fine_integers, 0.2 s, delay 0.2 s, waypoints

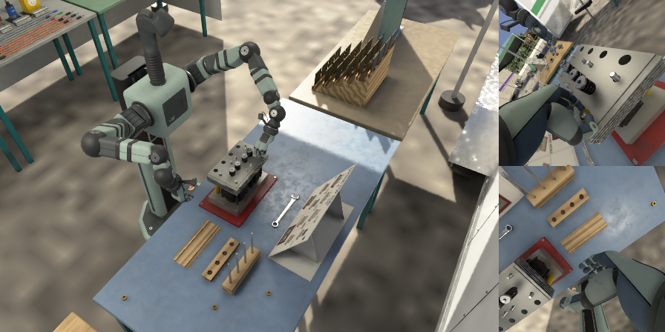R 441 -286 282, -3 87 -50, -1 -50 -87, 60, tips 12 3 105, 17 75 106, 3 76 105, -11 76 102. L 522 69 196, 0 -1 -100, 7 100 -1, 6, tips 19 -25 91, 15 -50 92, 5 -37 53, -8 -35 47. Base. Camera 1148 -945 1428, -38 56 -74, 84 55 -1
44071,-28567,28230,-20892,-47,426,6008,1246,281,10481,1745,7525,10582,343,7574,10539,-1051,7642,10209,52158,6896,19578,-1160,-31380,105,645,1910,-2488,9076,1491,-5046,9217,526,-3738,5274,-836,-3520,4743,0,0,0

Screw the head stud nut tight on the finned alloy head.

44057,-28561,28237,-20954,-106,261,6139,1258,167,10444,1744,7512,10582,337,7620,10544,-1056,7689,10211,52167,6888,19399,-3324,-31268,-6,0,1510,-4187,8076,1907,-3328,8066,526,-3722,5268,-835,-3596,4668,3,19,5
